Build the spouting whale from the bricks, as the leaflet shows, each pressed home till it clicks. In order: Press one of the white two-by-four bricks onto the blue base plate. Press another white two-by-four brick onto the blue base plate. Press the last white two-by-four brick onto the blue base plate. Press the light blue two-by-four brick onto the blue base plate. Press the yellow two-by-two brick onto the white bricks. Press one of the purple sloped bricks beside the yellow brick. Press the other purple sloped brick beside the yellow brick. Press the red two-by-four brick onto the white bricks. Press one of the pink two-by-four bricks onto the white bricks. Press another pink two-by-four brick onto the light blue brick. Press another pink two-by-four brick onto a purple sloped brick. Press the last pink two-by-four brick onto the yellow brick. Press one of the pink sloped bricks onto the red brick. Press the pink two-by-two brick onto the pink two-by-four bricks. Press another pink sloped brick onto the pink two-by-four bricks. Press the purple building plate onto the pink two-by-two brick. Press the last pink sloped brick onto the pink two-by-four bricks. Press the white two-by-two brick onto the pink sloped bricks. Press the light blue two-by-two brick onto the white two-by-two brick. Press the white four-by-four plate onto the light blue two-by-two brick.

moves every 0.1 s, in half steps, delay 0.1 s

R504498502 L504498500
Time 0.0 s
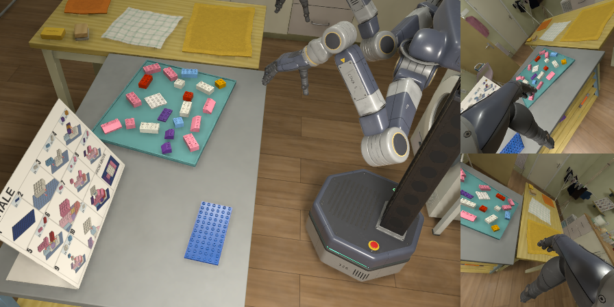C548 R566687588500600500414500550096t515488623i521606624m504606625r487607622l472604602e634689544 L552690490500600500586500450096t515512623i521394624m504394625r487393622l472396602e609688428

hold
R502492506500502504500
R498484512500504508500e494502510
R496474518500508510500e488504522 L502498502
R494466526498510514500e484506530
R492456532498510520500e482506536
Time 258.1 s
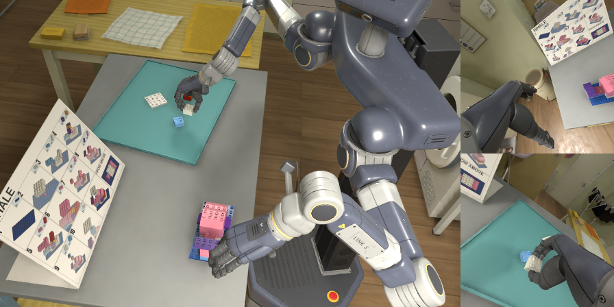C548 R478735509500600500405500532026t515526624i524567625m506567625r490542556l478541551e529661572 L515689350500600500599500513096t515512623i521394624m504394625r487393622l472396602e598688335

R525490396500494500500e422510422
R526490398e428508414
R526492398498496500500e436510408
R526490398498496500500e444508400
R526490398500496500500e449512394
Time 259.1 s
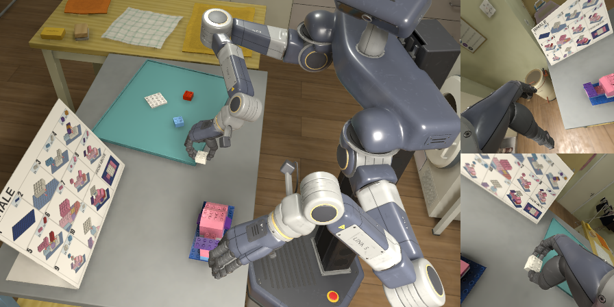C548 R491730451500600500403500524026t515526624i524567625m506567625r490542556l478541551e498666519 L515690350500600500599500513096t515512623i521394624m504394625r487393622l472396602e598688335

R526490400e507506396
R526490400498496502500e516502398
R526490402498494500500
R524490406
R522496420500496500500
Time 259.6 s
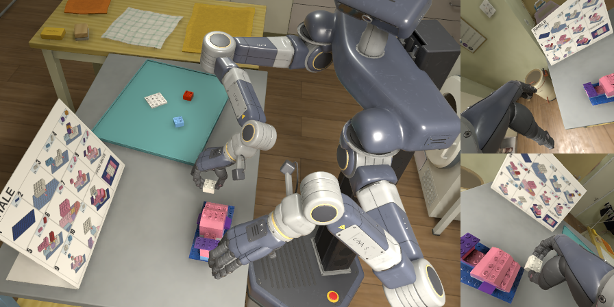C548 R497728422500600500402500519026t515526624i524567625m506567625r490542556l478541551e501667491 L515690350500600500599500513096t515512623i521394624m504394625r487393622l472396602e598688335

R518502436e526504440
R512510460498498502500e518506462
R506516480e510508480
R502514494
R502508502
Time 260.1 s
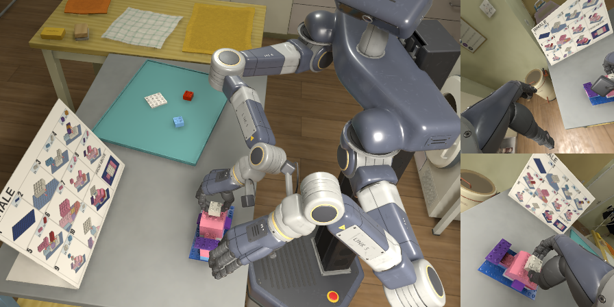C548 R501730407500600500402500517026t515526624i524567625m506567625r490542556l478541551e507669477 L516690350500600500599500513096t515512623i521394624m504394625r487393622l472396602e598688335

hold
R502500502
hold
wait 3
R502498504
R502498506
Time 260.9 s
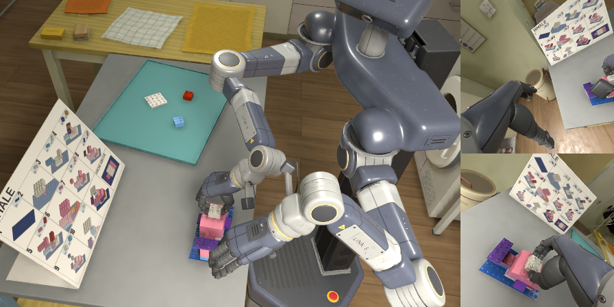C548 R501731406499600500402500517026t515526624i524567625m506567625r490542556l478541551e507670477 L515690350500600500599500513096t515512623i521394624m504394625r487393622l472396602e598688335

hold
hold
Ri498487496r500501500
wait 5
R496502500500498500500
R492506498500496500500
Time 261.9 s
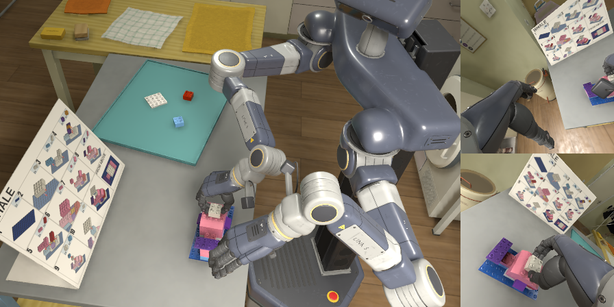C548 R501731407499600500401500517026t515526624i523567625m506567625r490543556l478541551e506670477 L515690350500600500599500513096t515512623i521394624m504394625r487393622l472396602e598688335

R494508500
R500508502
R502506502
R502506502
hold
